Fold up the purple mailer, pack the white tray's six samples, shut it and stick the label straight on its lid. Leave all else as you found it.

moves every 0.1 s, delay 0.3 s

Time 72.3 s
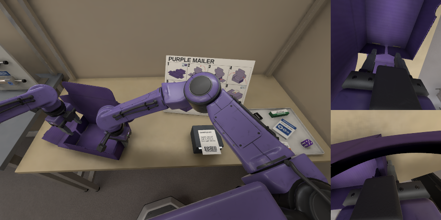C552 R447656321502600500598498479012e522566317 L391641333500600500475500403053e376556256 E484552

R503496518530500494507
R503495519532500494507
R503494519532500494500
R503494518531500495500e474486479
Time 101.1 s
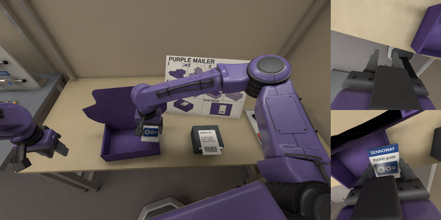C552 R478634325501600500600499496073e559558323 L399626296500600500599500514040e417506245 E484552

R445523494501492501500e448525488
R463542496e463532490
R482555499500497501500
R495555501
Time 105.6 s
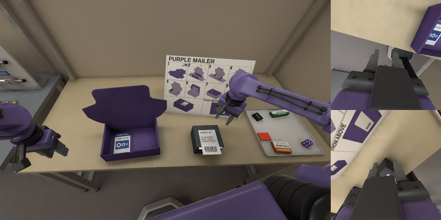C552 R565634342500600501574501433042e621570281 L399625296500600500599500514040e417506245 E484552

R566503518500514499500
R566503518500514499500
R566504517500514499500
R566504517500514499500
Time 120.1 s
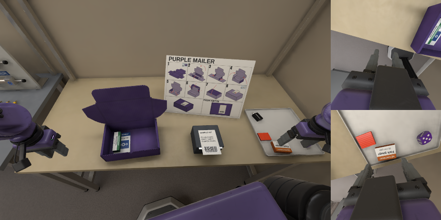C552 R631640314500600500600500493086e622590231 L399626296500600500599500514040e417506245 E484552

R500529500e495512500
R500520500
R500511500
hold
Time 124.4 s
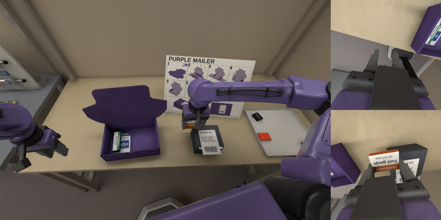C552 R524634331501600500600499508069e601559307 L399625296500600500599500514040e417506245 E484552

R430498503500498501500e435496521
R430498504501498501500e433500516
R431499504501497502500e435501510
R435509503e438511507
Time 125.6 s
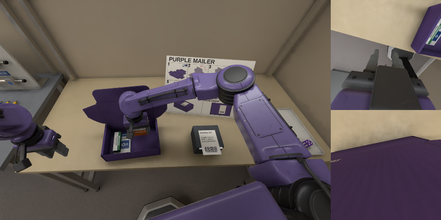C552 R466650330501600499599499514069e545567324 L399626296500600500599500514040e417507245 E484552

hold
hold
R501501501500500500511
hold
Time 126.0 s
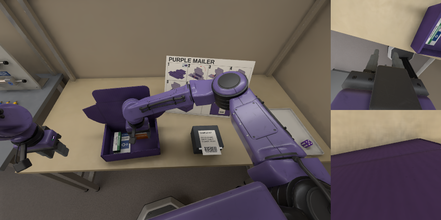C552 R466657331500600500599500514069e544570324 L399626296500600500599500514040e417507245 E484552

hold
R500500500
R500496500
R500477500
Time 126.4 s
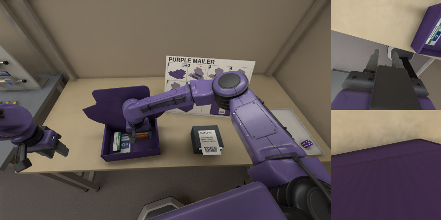C552 R466658331500600500599500514080e544571324 L399626296500600500599500514040e417507245 E484552

R501455500e508477500
R506439500e516468499
R516439499499499499497e524468498
R535456498499498499500e538474498
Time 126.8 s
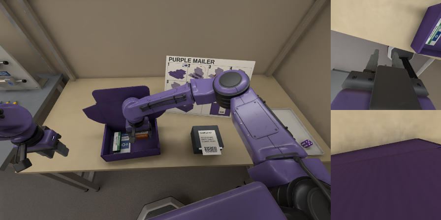C552 R466654331500600500599500514080e544569324 L399626296500600500599500514040e417507245 E484552

R552475497499498499491e552484497
R565492497499498500500e562494494
R569498497500497500491e566497489
R570500497500497499500e566501484
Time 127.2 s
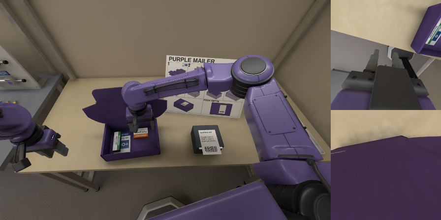C552 R474635331500600500599500515070e552558324 L399626296500600500599500514040e417507245 E484552

R569500496500497499492e567503478
R569500498499498499500e565507473
R569500502499497499494e562508468
R569500507499497499500e558513464
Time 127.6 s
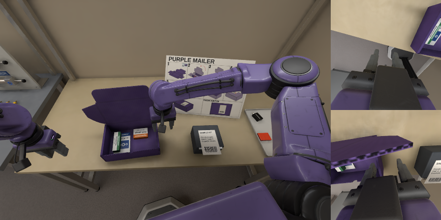C552 R497633330499600501598501519053e575556320 L399626296500600500599500514040e416506245 E484552

R569501511499497499500
R568501513500497499500
R568500514
R568500515500497499500
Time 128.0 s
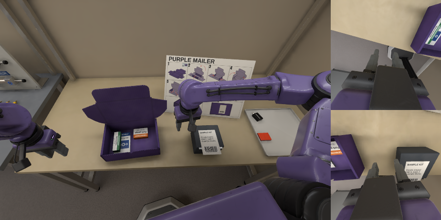C552 R520633331499600500598501522047e597559310 L399626296500600500599500514040e417506245 E484552

R568501515
R567503517499497499500
R567504519500497499500
R566505520500497499500
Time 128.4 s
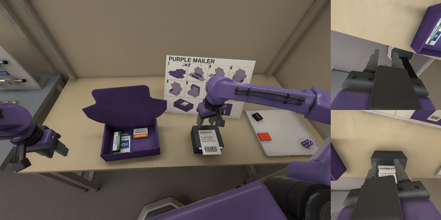C552 R544633336499600500597501525047e614565294 L399625296500600500599500514040e417506245 E484552

R567505521500497499500
R566505521
R567505521500497499500
R566506521
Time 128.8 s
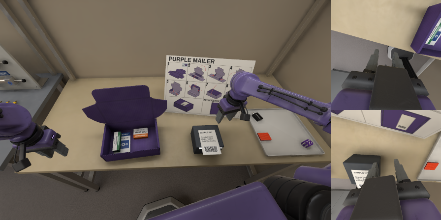C552 R566634342499600500596501528047e622571281 L399625296500600500599500514040e417506245 E484552

R566506521500497499500
R566506521500498499500
R566505521500497499500
R566505522501497499500
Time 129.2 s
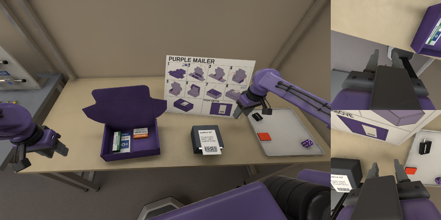C552 R589636350499600500595501531047e624574274 L399625296500600500599500514040e417506245 E484552

R563505521501497499500
R545503514
R523502507
hold
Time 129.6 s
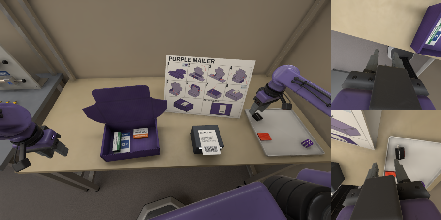C552 R612638358499600499594501535047e624574275 L399625296500600500599500514040e417506245 E484552

hold
hold
R501523499
R503544498500501500500
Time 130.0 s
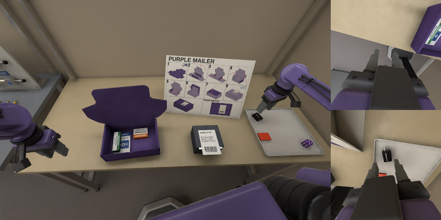C552 R620639360500600500593500536047e623573277 L399625296500600500599500514040e417506245 E484552

R503552497
R502540499
R500523500
R500511500
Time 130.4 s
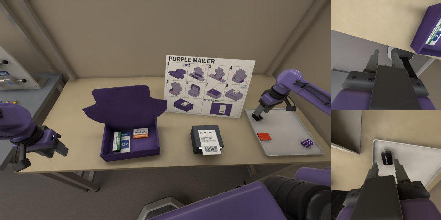C552 R621648360500600500594500535047e623573278 L399625296500600500599500514040e417506245 E484552

R500504499
hold
hold
R500500500500500500460
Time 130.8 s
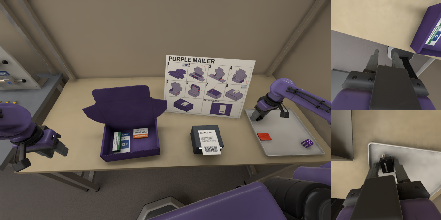C552 R621656360500600500594500535047e622573281 L399625296500600500599500514040e417506245 E484552

R500499500500500500460
R500499500500500500468
hold
hold
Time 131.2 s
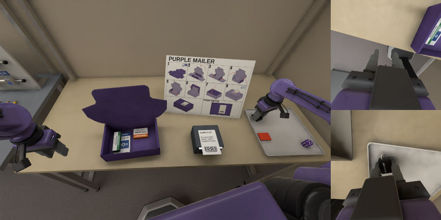C552 R621656360500600500594500535032e621573281 L399625296500600500599500514040e417506245 E484552

hold
R500489500
R498477500
R493461498500498500500
R485454495500496500500
R468460490500492500500
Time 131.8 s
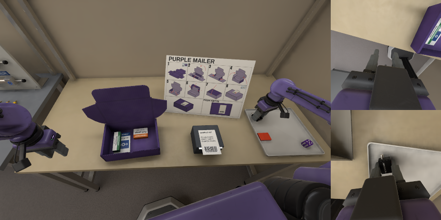C552 R621656360500600500594500535032e622573280 L399625296500600500599500514040e417506245 E484552

R452474485499488500500
R441487482499485500500
R437492480499484500500
R436493480499484500500
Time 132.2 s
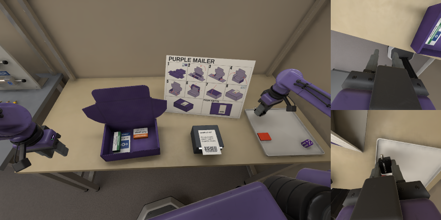C552 R616642358500600501592500539032e624574275 L399625296500600500599500514040e417506245 E484552

R436493479499484500500
R436493480499484501500
R435493480499484501500
R435494480500484501500
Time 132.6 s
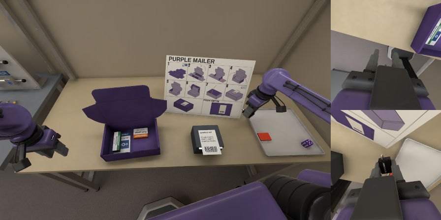C552 R596638352501600500584499555032e624575273 L399625296500600500599500514040e417506245 E484552

R435494480500484500500
R436494480500484501500
R436494480499484501500e485486533
R436496481499484501500e480486536
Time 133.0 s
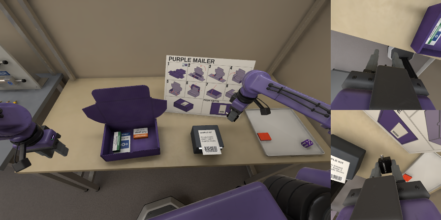C552 R574635345501600500572499570032e623572278 L399625296500600500599500514040e417506245 E484552

R435499483499484501500e475486540
R434500485500484501500e467484544
R434500485500484501500e462483544
R434500485500484501500e458485543
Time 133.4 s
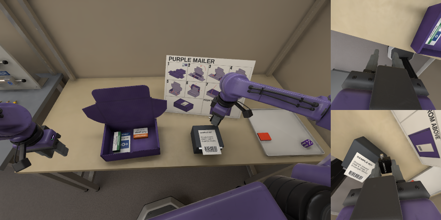C552 R552633338501600500557500582032e618567288 L399625296500600500599500514040e417506245 E484552

R434500484500484501500e453487541
R434500484500484501500e448490539
R434500484500484501500e445491535
R435500483500484501500e442494531
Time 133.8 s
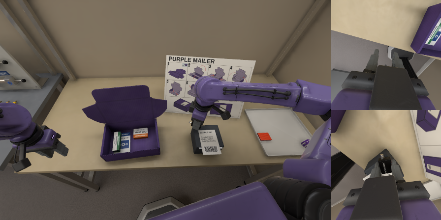C552 R529633333501600500540499591032e605562303 L399625296500600500599500514040e417506245 E484552

R435499482499484501500e442494526
R435498482500484501500e439497522
R435499482500484501500e437498517
R435499482500484501500e437502513
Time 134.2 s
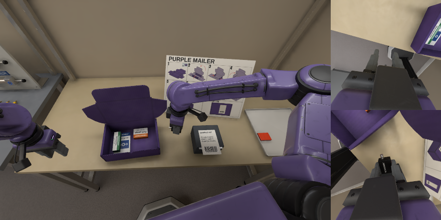C552 R507633327501600500522500598032e587558316 L399625296500600500599500514040e417506245 E484552

R436501483500484501500e437504508
R440510484500485501500e441512505
R448523486500487501500e448519502
R466542490e462527501
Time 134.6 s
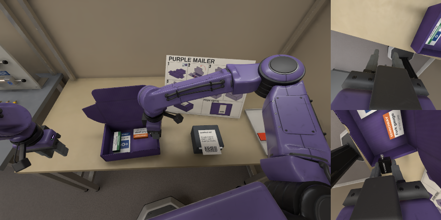C552 R484632321501600500503500600032e565557323 L399625296500600500599500514040e417506245 E484552

R483553495500496501500e478534501
R496553498
R500542500
R501528500
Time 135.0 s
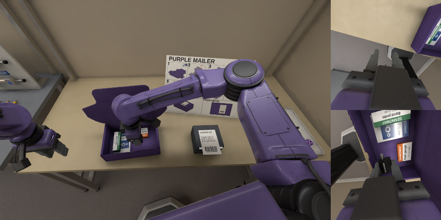C552 R466639316501600500487500599032e546562324 L399625296500600500599500514040e417506245 E484552

R500516500
R500508499
hold
hold
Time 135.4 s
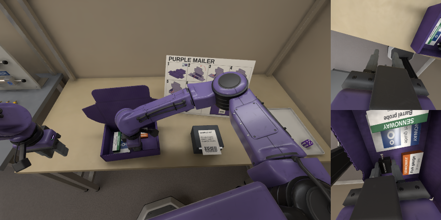C552 R465655316501600500486500599032e543571324 L399625296500600500599500514040e417506245 E484552

hold
R500500500500500500511
hold
hold
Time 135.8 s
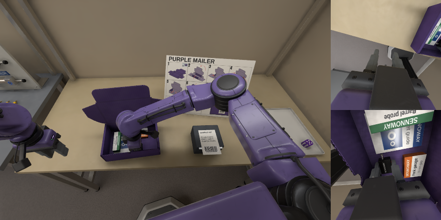C552 R465657316500600500486500599032e543572324 L399625296500600500599500514040e417506245 E484552

hold
R500488500
R500466500e507483501
R503446501e512471501 Le501500501
R510438502e519467500
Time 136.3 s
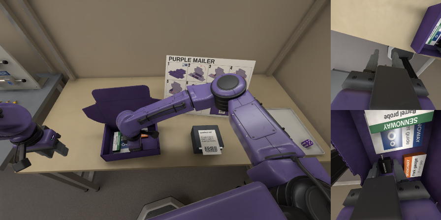C552 R465657316500600500486500599043e543572324 L399626296500600500599500514040e417506245 E484552

R524449506
R541466511
R556485515499501499504e557489497
R564495517e564499494
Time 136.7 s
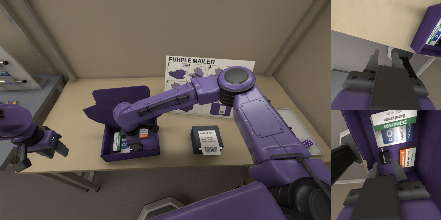C552 R466643316500600501486499599043e547565324 L399626296500600500599500514040e417507245 E484552

R567499518499502499503e567502489
R567500518e565504484
R566501517500501499503e564505479
R566501517500501499500e562508474
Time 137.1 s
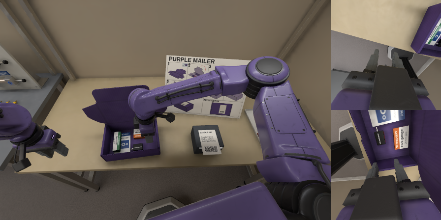C552 R482633321500600500487500599047e564559323 L399626296500600500599500514040e417506245 E484552

R566501516e560507469
R567501516e556510465
R567500515500501499503e552510461
R567500515500502499500e548512458
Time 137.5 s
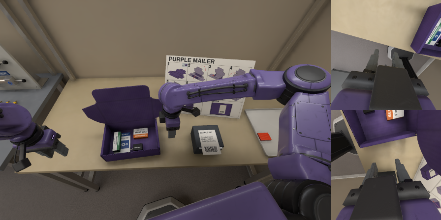C552 R505633327500600500488500599053e587561317 L399626296500600500599500514040e417506245 E484552

R567501514
R567501514
R568501512499501499500
R568502508
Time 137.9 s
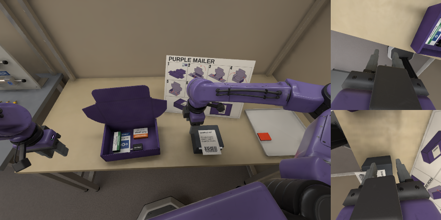C552 R528633333500600500490500599056e606564303 L399625296500600500599500514040e417506245 E484552

R568504503500502499500
R568505498
R569506494
R568506492499501499500
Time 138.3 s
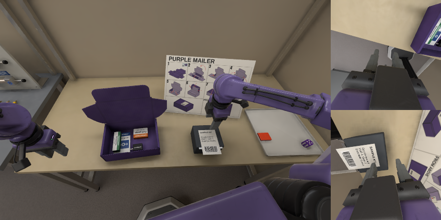C552 R551633337500600500491500600056e618569287 L399625296500600500599500514040e417506245 E484552

R568507492499501499500e510511453
R568506492
R569506492500502499500
R568506492
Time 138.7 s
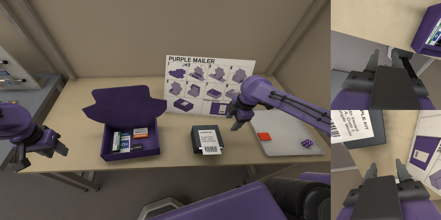C552 R574634336500600500492500600056e625575269 L399625296500600500599500514040e417506245 E484552

R568506492
R567506492
R555505494500501500500
R533503496
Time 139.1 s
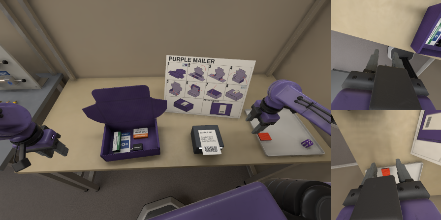C552 R598636333500600500494500600056e627578255 L399625296500600500599500514040e417506245 E484552

R513501499
hold
hold
R499500500500500499500
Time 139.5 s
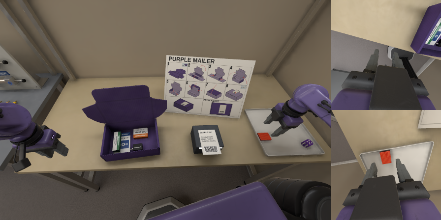C552 R617638331499600500495500600056e627581248 L399625296500600500599500514040e417506245 E484552

hold
hold
R502512498
R503524497
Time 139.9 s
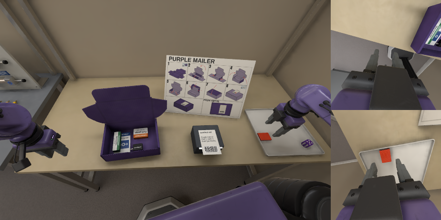C552 R618638331500600500495500600056e627581248 L399625296500600500599500514040e417506245 E484552

R504535497
R503536498500501500500
R501534499e499506503
R500529499
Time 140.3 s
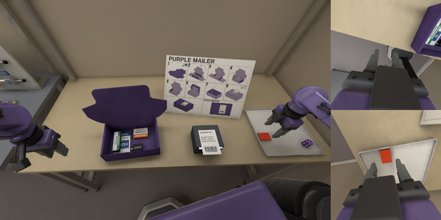C552 R619642331500600500495500600056e627581248 L399625296500600500599500514040e417506245 E484552

R500519500
R500511500
hold
hold
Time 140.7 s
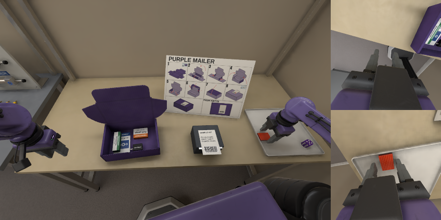C552 R619654330500600500496500600056e626583248 L399626296500600500599500514040e417506245 E484552

hold
R500500499500500500460
R500500499500500500460
R500500500500500500460
